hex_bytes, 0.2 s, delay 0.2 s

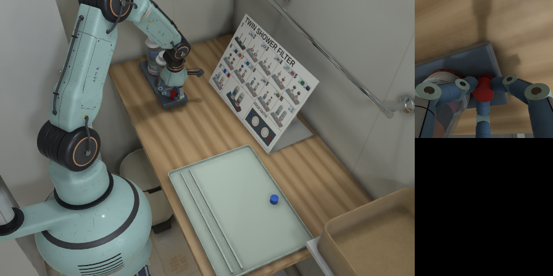R -118 1049 1148, -10 98 17, -42 11 -90, 18, tips 0 -17 145, 15 9 145, -15 7 146. Base. Camera 1950, 1 75 66, 100 -1 0

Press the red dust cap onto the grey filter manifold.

80B80983E800800800FB480080E7F27EF7F87EE80C7F67F1800800800
